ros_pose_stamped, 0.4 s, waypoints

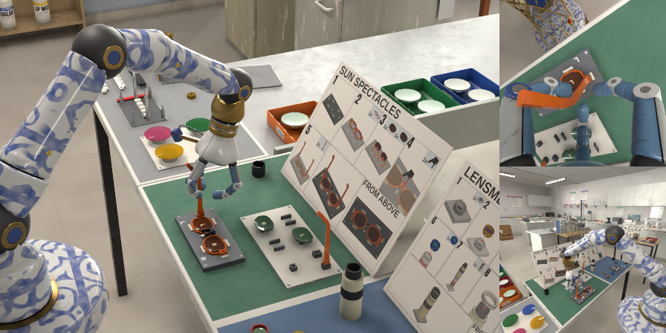R 481 186 71, -31 -6 -95, 81 51 -29, 31, tips 0 -25 133, 21 12 133, -19 11 132. Base. Camera 96 -1145 1033, 29 79 -54, 94 -35 -1
pose: {position: {x: 0.4806, y: 0.1863, z: 0.0713}, orientation: {x: -0.483, y: -0.861, z: 0.102, w: 0.122}}
gripper: {position: 0.0314}
thumb: {thumb_x: 0.0000, thumb_y: -0.0246, thumb_z: 0.1327}
index: {index_x: 0.0210, index_y: 0.0119, index_z: 0.1326}
middle: {middle_x: -0.0192, middle_y: 0.0114, middle_z: 0.1322}
base: {forward: 0.0000, left: 0.0000, turn_left: 0.000}

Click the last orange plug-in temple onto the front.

pose: {position: {x: 0.5441, y: 0.1343, z: 0.1256}, orientation: {x: -0.488, y: -0.872, z: 0.018, w: 0.029}}
gripper: {position: 0.0303}
thumb: {thumb_x: 0.0000, thumb_y: -0.0240, thumb_z: 0.1322}
index: {index_x: 0.0203, index_y: 0.0122, index_z: 0.1327}
middle: {middle_x: -0.0199, middle_y: 0.0116, middle_z: 0.1323}
base: {forward: 0.0001, left: 0.0002, turn_left: 0.000}
